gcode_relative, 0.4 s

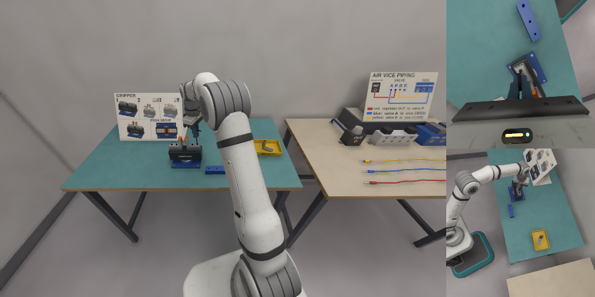R 673 69 182, 0 0 -100, -76 64 0, 4. Base. Head -17 41. Camera 4 126 669, 72 -21 -66, -29 -96 0

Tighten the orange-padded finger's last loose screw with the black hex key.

G91 G1 X-0.3 Y0.2 Z-0.1 A-0.1 B0.0 C-47.0 S0.3
